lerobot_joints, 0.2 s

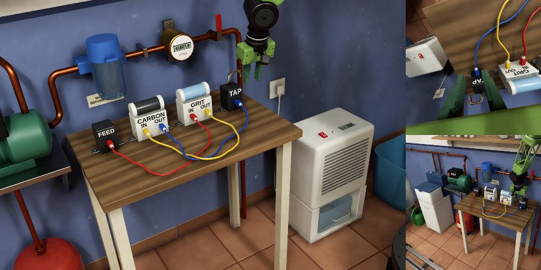R joints 8 32 121 -26 20 68, 744 -135 868, 14 -18 -98, 79 62 0, 34. Torso joints 547. Base. Camera 655 1082 1407, 18 -84 -51, -98 -17 -8
{"j1.pos": 8.1, "j2.pos": 31.8, "j3.pos": 120.5, "j4.pos": -26.3, "j5.pos": 20.3, "j6.pos": 68.0, "grip.pos": 32, "t1.pos": 546.9, "forward.pos": 0.0, "left.pos": 0.0, "turn_left.pos": 0.0}

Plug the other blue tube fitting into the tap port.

{"done": true}
